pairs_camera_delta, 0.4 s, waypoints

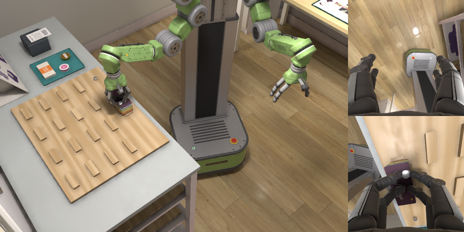R -247 -75 1649, 2 65 76, -90 35 -27, 15, tips 18 -15 146, 18 16 146, -18 9 144, -18 -9 144. L 511 -97 1631, 2 65 76, -98 16 -11, 126, tips 18 74 147, 18 -74 147, -18 -74 147, -18 74 147. Base. Camera 1285, -2 -65 -76

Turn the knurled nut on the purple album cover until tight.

R: position x=+5 y=-1 z=+1 rotation rx=+0.4 ry=+12.4 rz=+14.7 grip=-15 thumb thumb_x=+0 thumb_y=+5 thumb_z=-2 index index_x=+0 index_y=-7 index_z=-3 middle middle_x=+0 middle_y=+0 middle_z=+0 ring ring_x=+0 ring_y=+0 ring_z=+0 | L: position x=+0 y=+0 z=+0 | base forward=+0 left=+0 turn_left=+0.0
